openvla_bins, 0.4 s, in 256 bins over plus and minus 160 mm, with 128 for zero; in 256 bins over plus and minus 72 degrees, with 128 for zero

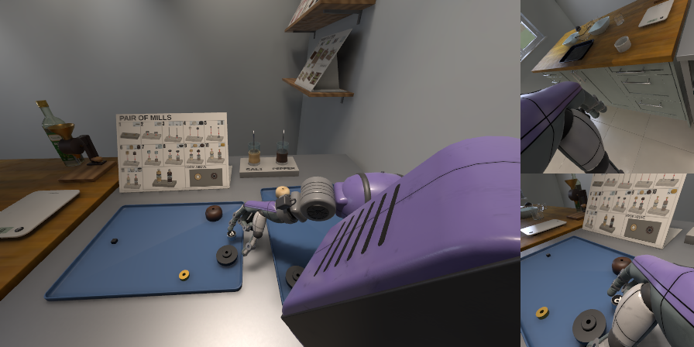R -55 161 474, -55 83 12, -51 -44 73, 46, tips 15 5 124, 15 88 125, 6 44 74, -10 40 66. L -500 346 -176, 0 86 51, 78 32 -53, 96, tips 15 12 123, 21 -106 124, 4 -106 125, -13 -107 122. Base. Head -52 31. Camera 1343, 0 -86 -51

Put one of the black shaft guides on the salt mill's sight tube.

124 134 129 128 128 128 103 128 134 128 128 123 128 129 128 126 128 128 128 128 128 128 128 128 128 255 128 128 128 128 128 128 128 128 128 128 128 128 128 128 128 128 128
